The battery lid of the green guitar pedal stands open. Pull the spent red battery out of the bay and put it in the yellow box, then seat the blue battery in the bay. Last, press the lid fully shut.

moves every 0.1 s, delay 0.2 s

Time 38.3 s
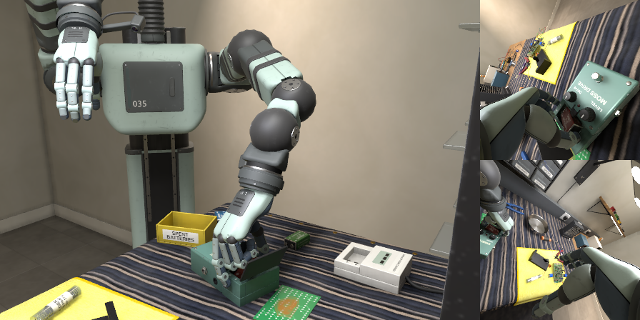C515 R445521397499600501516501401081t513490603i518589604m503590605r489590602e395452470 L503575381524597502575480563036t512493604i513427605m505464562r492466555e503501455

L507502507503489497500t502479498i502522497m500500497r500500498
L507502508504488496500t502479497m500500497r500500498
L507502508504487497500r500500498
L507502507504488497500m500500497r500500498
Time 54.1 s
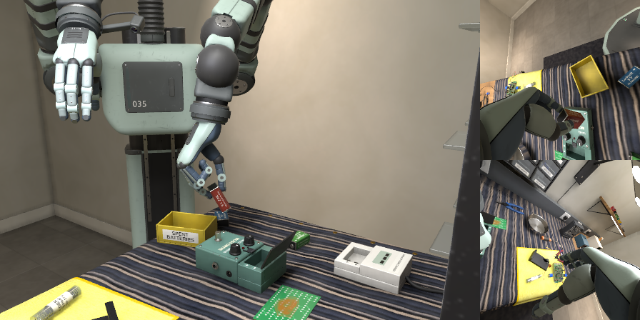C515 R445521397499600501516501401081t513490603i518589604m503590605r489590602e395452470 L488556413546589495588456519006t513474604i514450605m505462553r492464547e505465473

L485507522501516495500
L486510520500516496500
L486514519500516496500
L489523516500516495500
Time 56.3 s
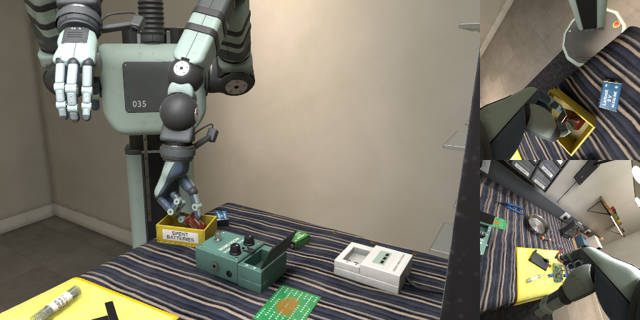C515 R445521397499600501516501401081t513490603i518589604m503590605r489590602e395452470 L477576429550581470579443476009t513476604i513448605m505462553r492464547e492468470

L499501499t499508500i499490500m500501503
Lm500500505r500500505
Lm500500505r500501505
Li500499500m500500505
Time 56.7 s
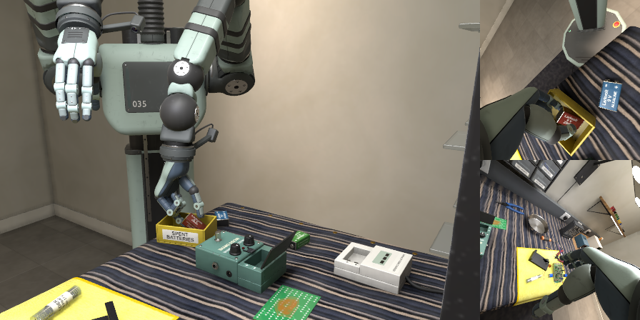C515 R445521397499600501516501401081t513490603i518589604m503590605r489590602e395452470 L477576429550581470579443476020t513484604i513438605m505463555r492465550e492468470

Li500499500m500500504r500501503
L500492500500504501500t500503501i500497500
L502475501501510505500t500506501i500494500
L504469503502514507500t500509500i500491500
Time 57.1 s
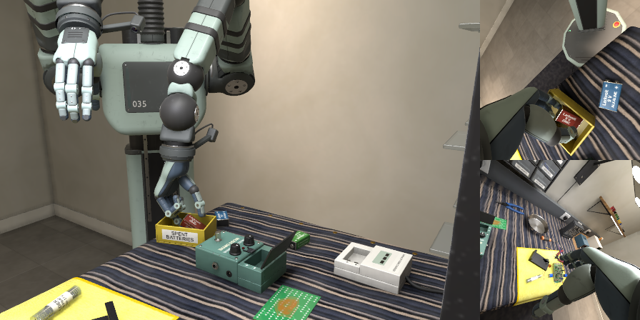C515 R445521397499600501516501401081t513490603i518589604m503590605r489590602e395452470 L477576429550581470578443476023t513485604i513436605m505463561r492466555e493467471

L506478505503515507500t500510500i500490500
L508488505503515508500
L508494505504516508500
L509497506504516507500e525498507
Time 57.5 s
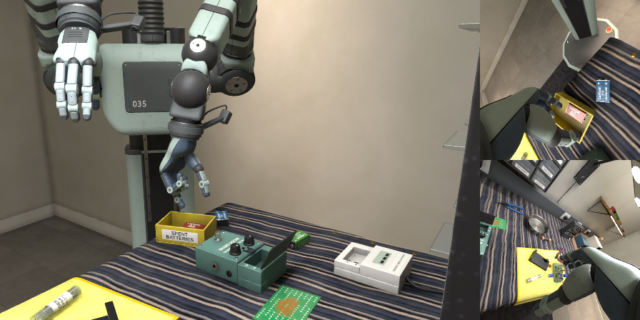C515 R445521397499600500516501401081t513490603i518589604m503590605r489590602e395452470 L479565431534587463577452458038t512495605i512426606m505463562r492466555e502460477

L509498507504515506500e523499506
L509498507505515506500
L509499507506516506500
L509500506506516506500
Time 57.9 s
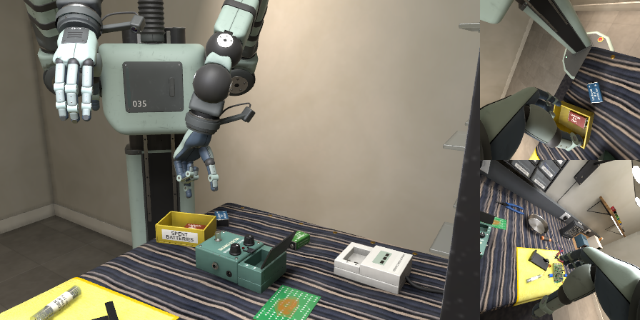C515 R445521397499600501516501401081t513490603i518589604m503590605r489590602e395452470 L483563434515592463569463438042t513498605i512424605m505463562r492466555e510461479

L509501506506515506500
L509502506507515505500
L508503506507516505500
L508503505507516504500
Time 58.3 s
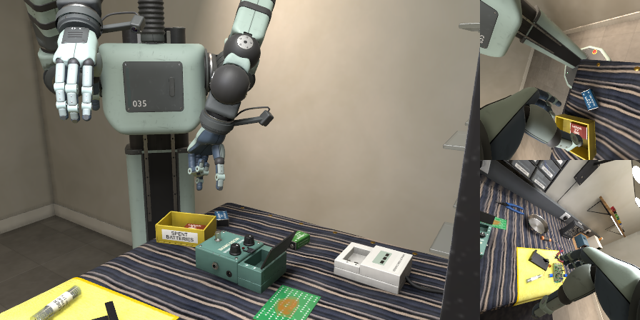C515 R445521397499600501516501401081t513490603i518589604m503590605r489590602e395452470 L487563438498595470555476420042t513498605i512424605m505463562r492466555e513463477

L508505505507515504500
L507509505508515504500
L506515504508515503500
L505521502507514502500e486515484
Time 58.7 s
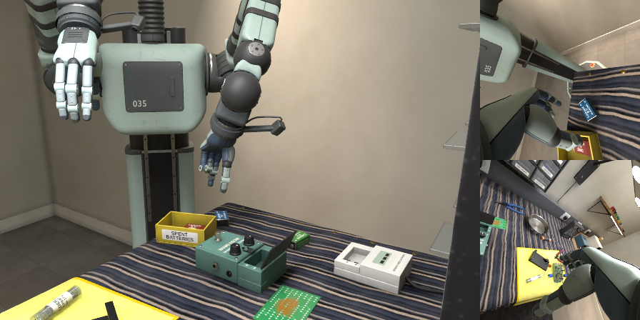C515 R445521397499600501516501401081t513490603i518589604m503590605r489590602e395452470 L490564442485597482535488407042t513498605i512424605m505463562r492466555e512467473

L502526500506511502500e483519482
L500523499504507501500e487516486
L499512499
hold
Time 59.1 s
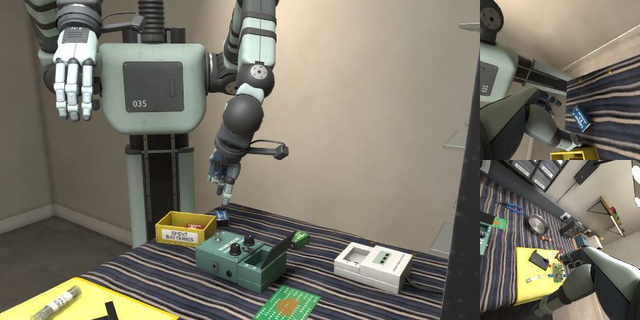C515 R445521397499600501516501401081t513490603i518589604m503590605r489590602e395452470 L492573443479598496517499401042t513498605i512424605m505463562r492466555e505475466

hold
hold
L498505499500501500500t500498500i500502500
L496510500500502500500t500497500i500503500
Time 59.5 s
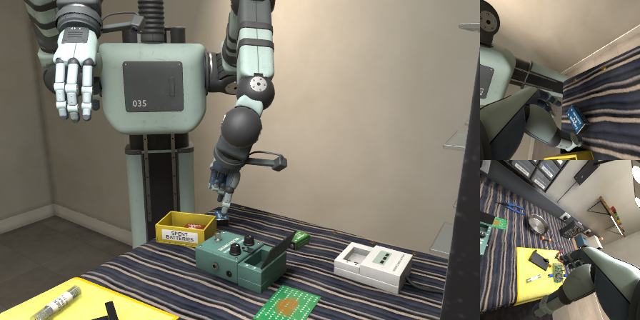C515 R445521397499600501516501401081t513490603i518589604m503590605r489590602e395452470 L492575444479598496515500401042t513498605i512424605m505463562r492466555e505475465

L497513500t500500499i500501500e494506496
L499514500t501500500i500501500e495507496
L499511499t500499500i500499500e497505497
L499508499t500499500e499503498
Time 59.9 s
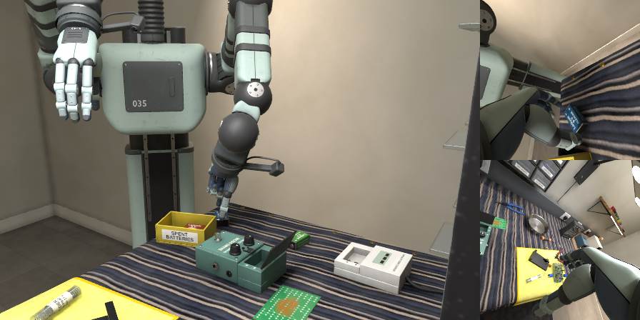C515 R445521397499600501516501401081t513490603i518589604m503590605r489590602e395452470 L491579444479598497514500401039t513496604i512426605m505463562r492466555e502478463

L499505499e500501499
hold
hold
hold
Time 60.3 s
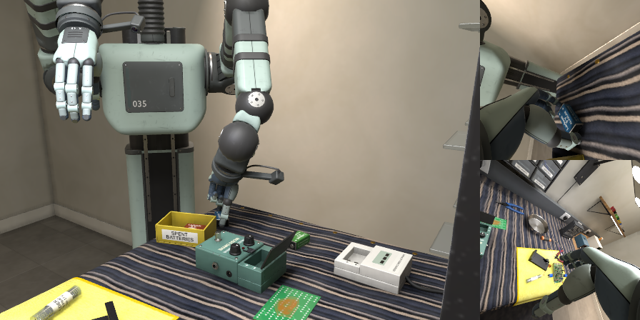C515 R445521397499600501516501401081t513490603i518589604m503590605r489590602e395452470 L491581444479598497514499401039t513496604i512425605m505463562r492466555e501480462

Lt500496500i500503500
Lt500493500i500506500
Lt500490500i500509500
Lt500490500i500511500
Lt500498500i500502500
Lt500495500i501506500m500500499r500500499
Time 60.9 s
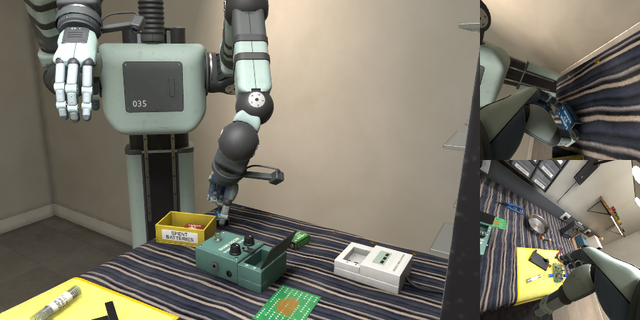C515 R445521397499600501516501401081t513490603i518589604m503590605r489590602e395452470 L491581444479598497514499401029t513489604i512432606m505463562r492466555e501480462

Lt500490499i501510499m500500497r500500497
Lt500489499i501511499
Lt501486498i501513498m500500497
Lm500500497r500500498
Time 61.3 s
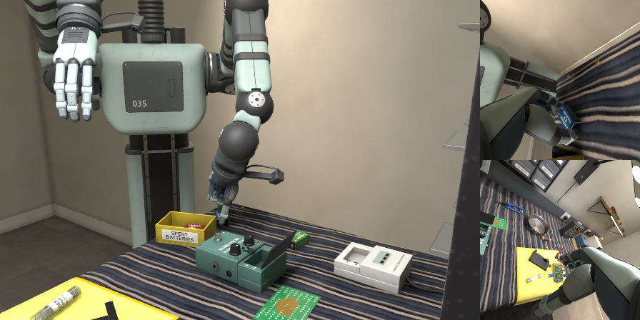C515 R445521397499600501516501401081t513490603i518589604m503590605r489590602e395452470 L491581444479598497514500401027t513488605i513434606m505463560r492466553e501480462

Lt501486498i501513498r500500498
Lm500500497r500500498
Lr500500498
L499491498500495500500
L499472498500488500500m500500498r500499498
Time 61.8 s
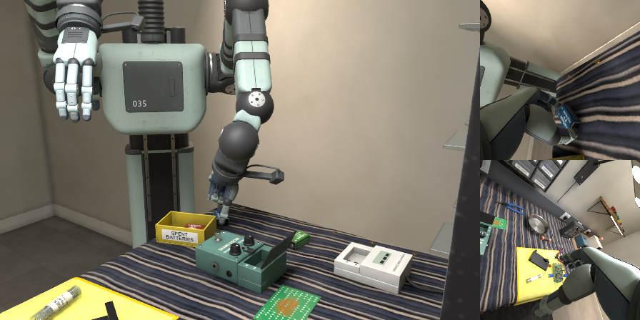C515 R445521397499600501516501401081t513490603i518589604m503590605r489590602e395452470 L491581444479598497514500401026t513487605i512434605m506463555r492466550e501480462

L501464496500482500500
L502470493500481500500
L503479488501481500500m500499499r500499499
L503486485501481500500
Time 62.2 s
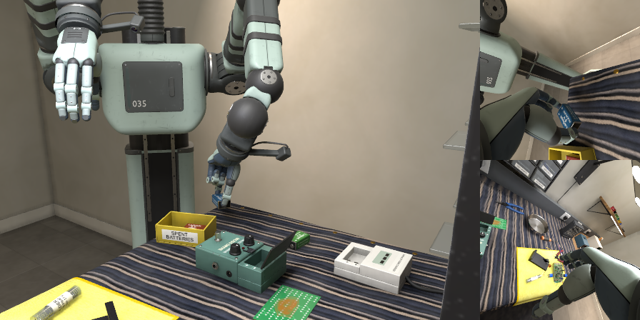C515 R445521397499600501516501401081t513490603i518589604m503590605r489590602e395452470 L492568443481598491536499407026t513487604i512434605m506463554r492465548e510471469

L504491483500481500500
L504493483500480500500
L504494483500480500500
L505496483500481500500
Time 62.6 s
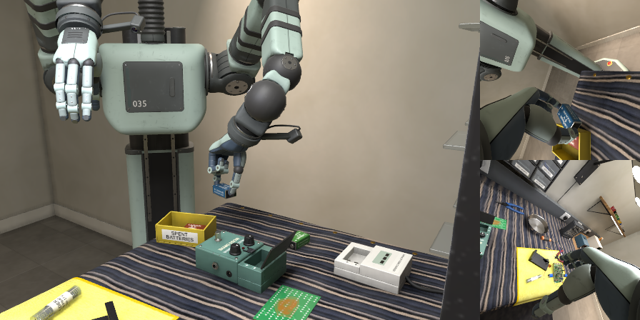C515 R445521396499600501516501401081t513490603i518589604m503590605r489590602e395452470 L494563436484598487562500422026t513487604i512434605m506462553r492464548e520471473

L505497482500481500500
L505498482500481500500
L505498481500481500500
L505498481500481500500
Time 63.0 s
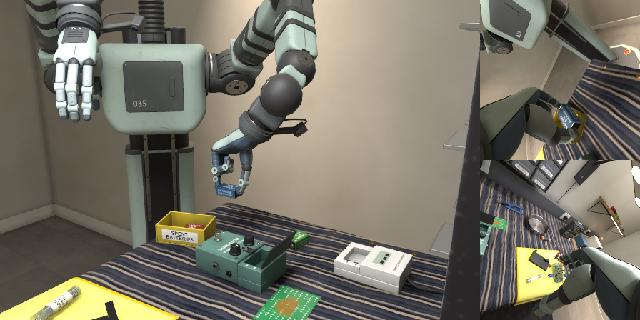C515 R445521397499600501516501401081t513490603i518589604m503590605r489590602e394452470 L496561429488598483582500443026t513487604i512434605m506462553r492464548e527473475

L505499481500481500500
L505499481500481500500
L505499481500481500500
L505499481500481500500
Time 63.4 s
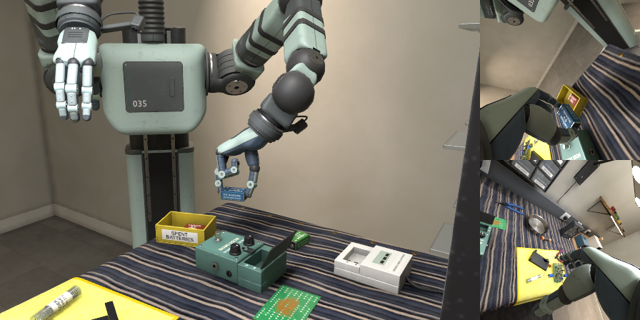C515 R445521397499600501516501401081t513490603i518589604m503590605r489590602e394452470 L499560421494598480595500470026t513487604i512434605m506462553r492464548e531474477

L505499480500481500500e512503507
L505499480500480500500
L505500480500481500500
L505500480500481500500
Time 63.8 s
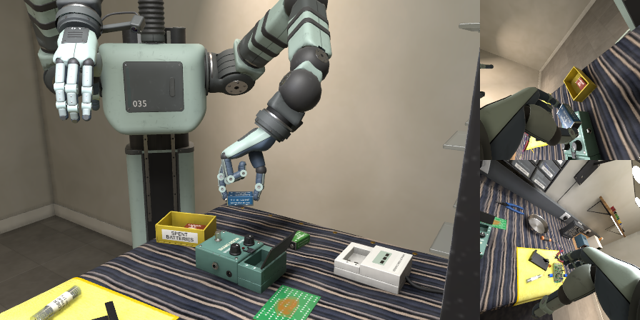C515 R445521397499600501516501401081t513490603i518589604m503590605r489590602e394452470 L502559413500598479600500500026t513487604i512434605m506462553r492464548e534476478

L505500479500481500500
L505501479500481500500
L506502480500481500500
L506501480500481500500
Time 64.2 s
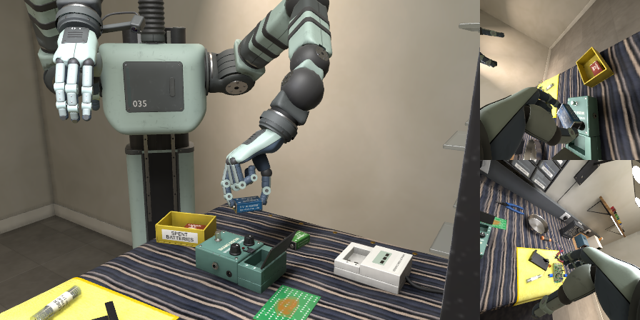C515 R445521397499600501516501401081t513490603i518589604m503590605r489590602e394452470 L505559404506598480596500528026t513487604i512434605m506462553r492464548e534477477

L505502480500481500500
L505504480500480500500
L505507481500481500500
L504511482500481500500
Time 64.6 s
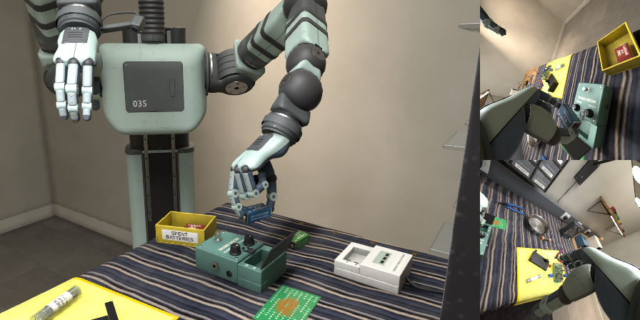C515 R445521397499600501516501401081t513490603i518589604m503590605r489590602e394452470 L508560396511598483583500556026t513487604i512434605m506462553r492464548e532478475

L503518486500483500500
L501526492500486500500
L500523496500491500500
L499511498500496500500
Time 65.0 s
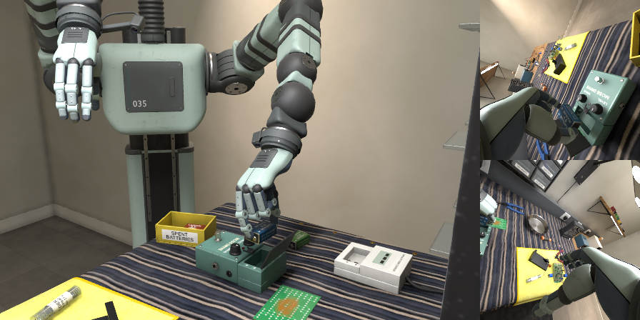C515 R445521397499600501516501401081t513490603i518589604m503590605r489590602e394452470 L510567391515598487566500575026t513487604i512434605m506462553r492464548e529481471

hold
hold
L499501499
L500504499500501500500
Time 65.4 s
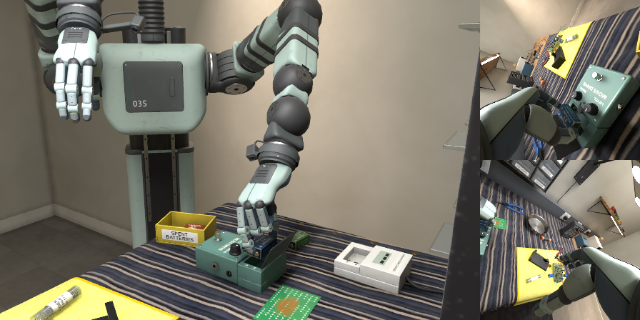C515 R445521397499600501516501401081t513490603i518589604m503590605r489590602e394452470 L510569391515598487563501577026t513487604i512434605m506462553r492464548e529483470

L500507499501502500500
L500509499501502500500
L499509499
L499508499
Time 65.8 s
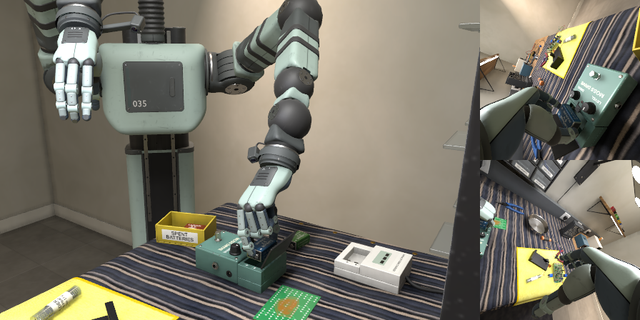C515 R445521397499600501516501401081t513490603i518589604m503590605r489590602e394452470 L510571391515598487565500576026t513487604i512434605m506462553r492464548e529484469

L499507499
L499505499
hold
L500503499
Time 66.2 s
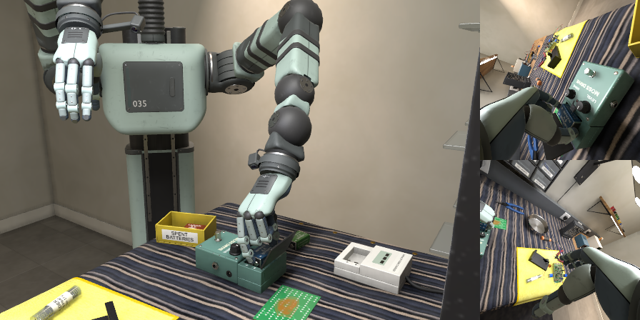C515 R445521397499600501516501401081t513490603i518589604m503590605r489590602e394452470 L510574391515598487565500576026t513487604i512434605m506462553r492464548e529485469

hold
hold
L500503499498500501500t501493499i501506499
L500502499497500502500t500501500i500501500
Li500499500
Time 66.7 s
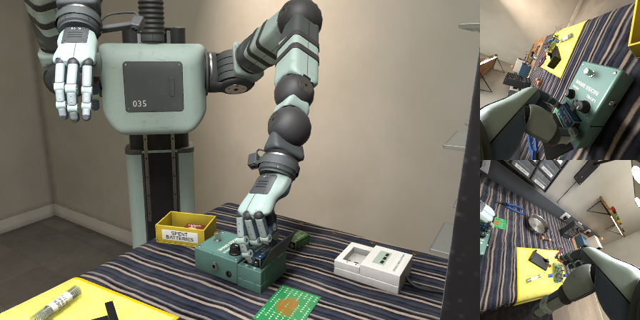C515 R445521397499600501516501401081t513490603i518589604m503590605r489590602e394452470 L509574391514598487565501576026t513487604i512434605m506462553r492464548e530485469

Lt500501500
Lt500501500i500499500
Lt500502500
Lt500505500i500497500
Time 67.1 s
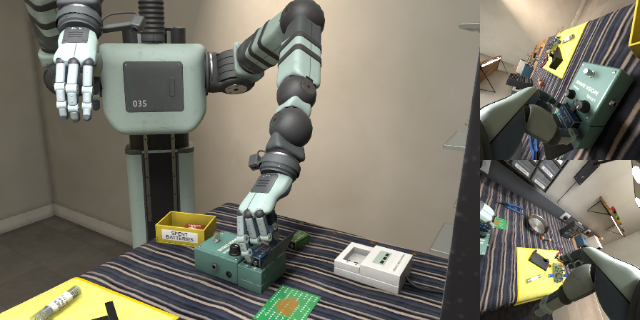C515 R445521397499600501516501401081t513490603i518589604m503590605r489590602e395452470 L509573391513598485565503576028t512488604i512432605m506462553r492464548e530486469

L501503499t500506500
Lt500506500
Lt500505500
Lt501504500
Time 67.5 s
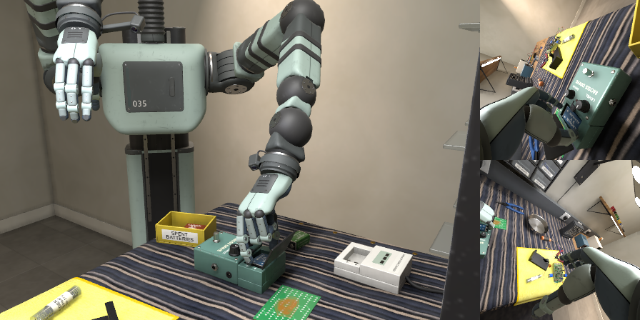C515 R445521397499600501516501401081t513490603i518589604m503590605r489590602e395452470 L510574391513598485565503576032t512491604i512429605m506462553r492464548e531486469

Lt501504500
hold
hold
Lt501501501
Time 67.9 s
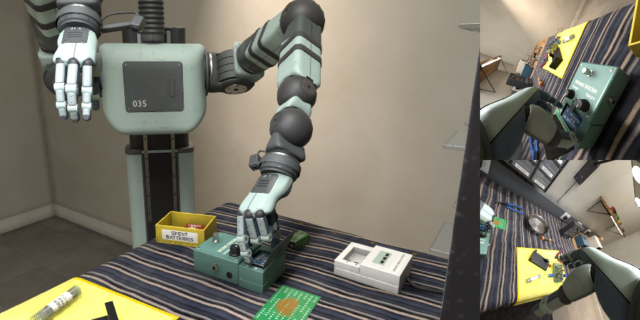C515 R445521397499600501516501401081t513490603i518589604m503590605r489590602e394452470 L510574391513598485565503576036t512494604i512429605m506462553r492464548e531486469

hold
hold
hold
Lt500501500
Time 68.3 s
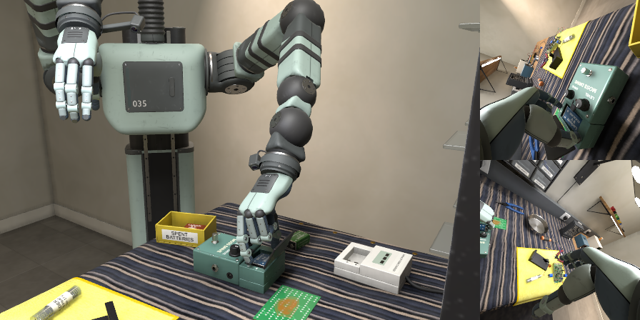C515 R445521397499600501516501401081t513490603i518589604m503590605r489590602e394452470 L510573391513598485565503576036t513494605i512429605m506462553r492464548e530486469

Lt500500499
hold
hold
hold
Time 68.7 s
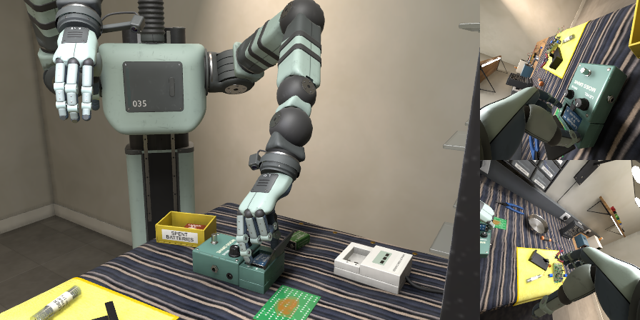C515 R445521397499600501516501401081t513490603i518589604m503590605r489590602e395452470 L510573391513598485565503576035t513493604i512429605m506462553r492464548e530486469

hold
L504499503504497499500t500502500i500499500m500501503r500501503
L508496507509494498500m500500505r500501504
L506497506510493497500t500501500m500500505r500502505
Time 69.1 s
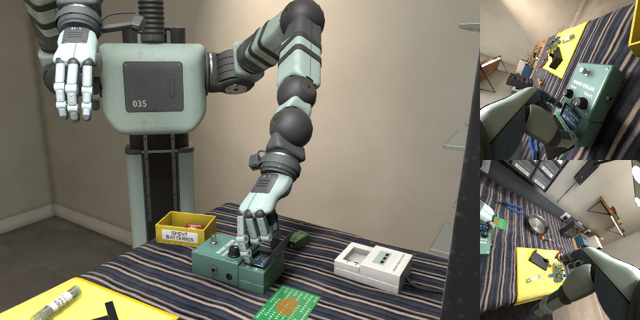C515 R445521397499600501516501401081t513490603i518589604m503590605r489590602e395452470 L511573392514598487564501577035t513493604i512429605m506462554r492465548e530485470

L502502504508494495500m500500505r500501505
L500506501505497496500m500501504
L499508499t500499501m500501504
L500510499
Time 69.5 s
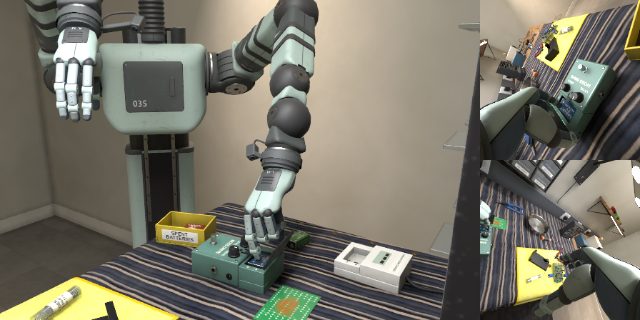C515 R445521397499600501516501401081t513490603i518589604m503590605r489590602e394452470 L512573394519598500557489581036t513494604i512428605m506463560r492467554e526482469

L500510499t500499500e509506502
hold
Li501499500
L501509499
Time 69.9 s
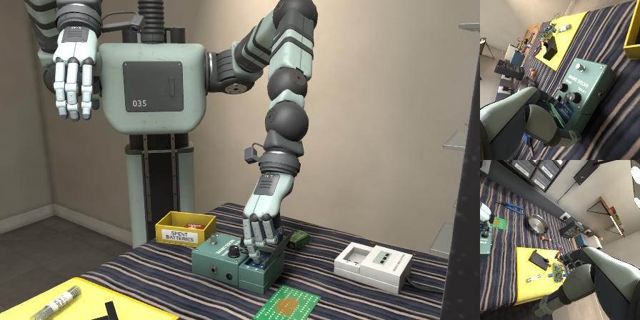C515 R445521397499600500516500401081t513490603i518589604m503590605r489590602e395452470 L512574394519598499557490581034t513493605i512429605m505464562r492466555e527484468

hold
L501507500
L501497500
L501486500501498499500i501498501
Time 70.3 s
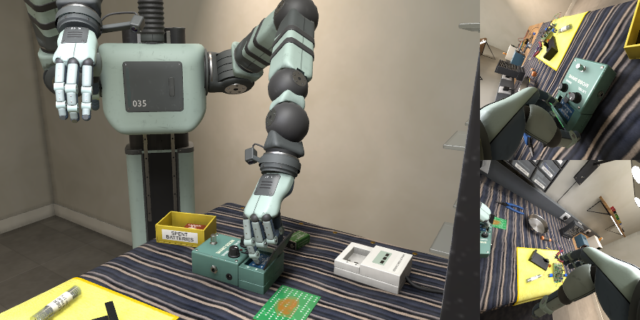C515 R445521397499600501516501401081t513490603i518589604m503590605r489590602e395452470 L512574394519598499557490581034t513493604i512429605m505464562r492466555e527484468

L498477499500492501500
L497476500499485502500i500501500
L496482499498482503500
L494489499498481503500
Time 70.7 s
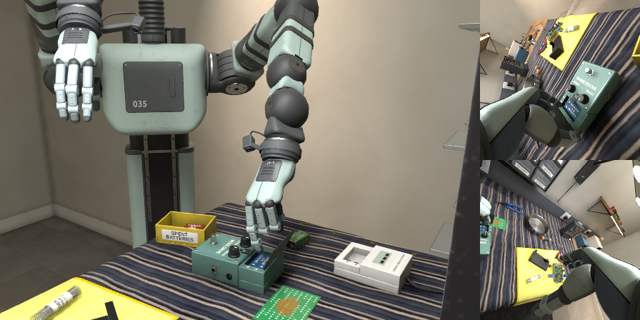C515 R445521397499600501516501401081t513490603i518589604m503590605r489590602e394452470 L512566395517598501547491588035t513493604i513428606m505464562r492466555e527478471

L493495499498481503500
L492497499498482502500
L492499500498482502500
L491499500497481502500
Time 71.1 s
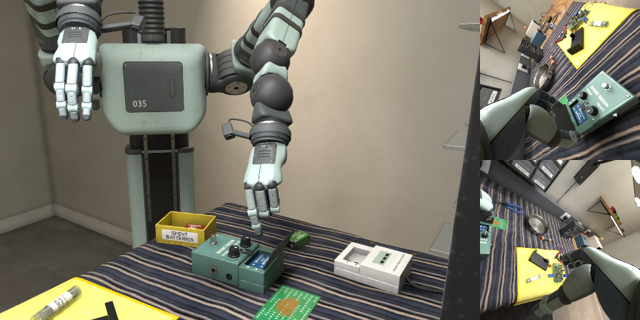C515 R445521397499600501516501401081t513490603i518589604m503590605r489590602e394452470 L510562395513599502520495598034t513493604i513429605m505464562r492466555e524475472

L491500500497481502500
L491501500497482502500
L491501500497482501500
L490501500497481501500
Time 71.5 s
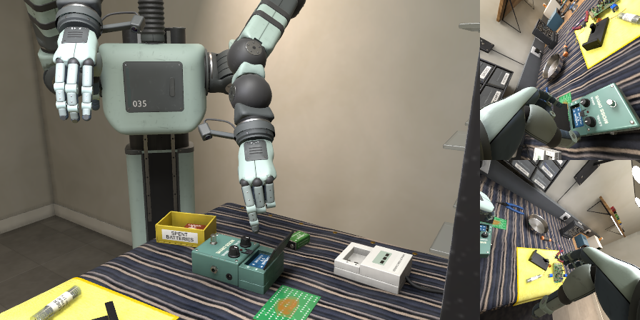C515 R445521397499600501516501401081t513490603i518589604m503590605r489590602e395452470 L506562396509600501492500600034t513493604i513429605m505464562r492466555e519473471

L490502500497481501500
L490502501497482501500
L491502501497482501500
L491502500497481500500
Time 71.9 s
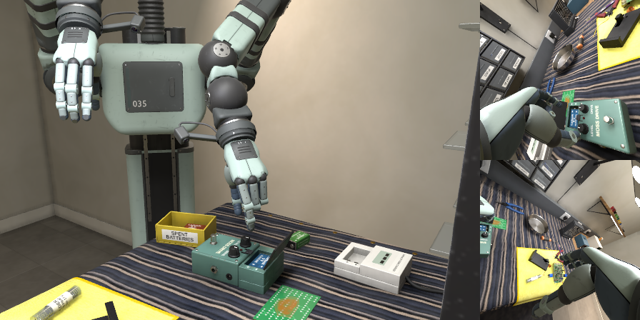C515 R445521397499600501516501401081t513490603i518589604m503590605r489590602e395452470 L502562396507600498464505593034t513493604i513429605m505464562r492466555e511473468

L491502500497481500500
L490502500496481500500
L491503500496481499500
L493503499497482499500
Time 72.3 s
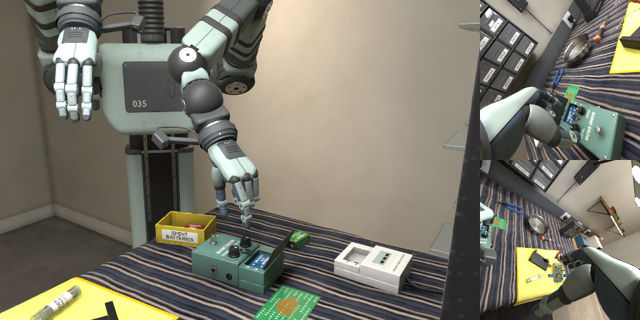C515 R445521397499600501516501401081t513490603i518589604m503590605r489590602e395452470 L498562397508600494439509578034t513493604i513429605m505464562r492466555e501476464

L494504499497482499500
L495505499497482498500
L497506499498485498500
L499505499499488499500e488506498
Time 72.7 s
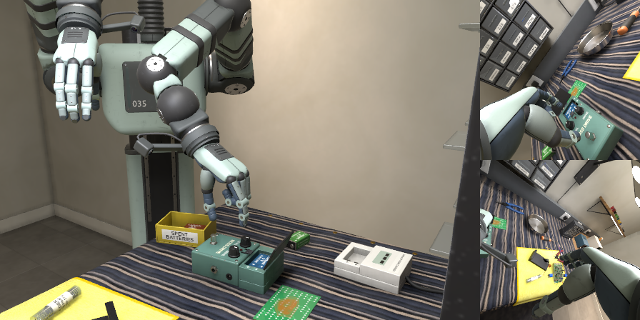C515 R445521397499600501516501401081t513490603i518589604m503590605r489590602e395452470 L496563397512599492419514558034t513493604i513429605m505464562r492466555e490482461

L500503498499493500500
L499502498
hold
hold
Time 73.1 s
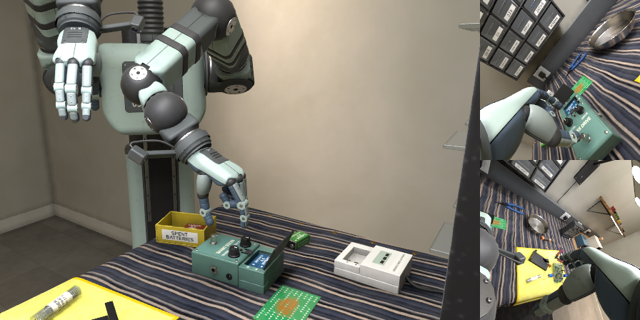C515 R445521397499600501516501401081t513490603i518589604m503590605r489590602e395452470 L496564397513599492413515548034t513493604i513429605m505464562r492466555e485484460

Li500499500
Lt500505501i500493499m499499504r500500501
Lt500518498i501480495m498490520r500500512
Lt500529493i503470490m498461534r498479536
Lt499531486i504472488m498434525r496447540
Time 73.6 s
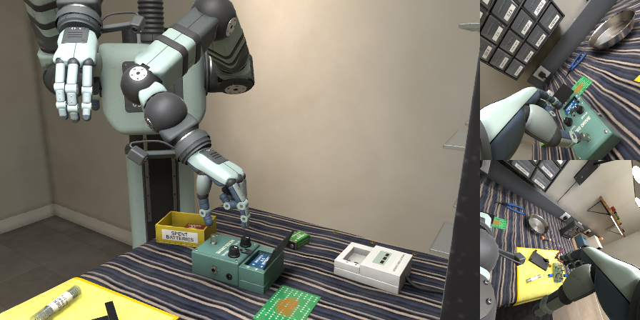C515 R445521397499600501516501401081t513490603i518589604m503590605r489590602e395452470 L496564397513599492414515548045t513499605i513421604m505462569r492467558e485484460

Lt498522487i504480489m500436507r496425518
Lt500512490i502490493r500441498
hold
Lr502491494
